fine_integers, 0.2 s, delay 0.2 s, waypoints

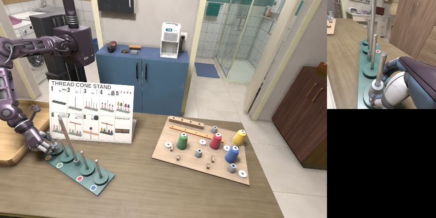R 354 -574 903, 35 38 -86, 75 -67 1, 36, tips 13 15 104, 20 64 106, 6 64 105, -8 35 51, -18 34 47. Base. Camera 923 -900 1516, -20 76 -61, 95 31 7
35401,-57370,90313,-25884,-11610,-7258,3628,1292,1477,10427,2024,6369,10562,584,6362,10505,-809,3474,5147,-1823,3384,4735,0,0,0

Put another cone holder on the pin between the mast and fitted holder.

35401,-57370,92713,-25853,-11605,-7317,3675,1293,1494,10428,2026,6340,10561,584,6398,10505,-809,3470,5374,-1791,3378,4790,-11,43,-3
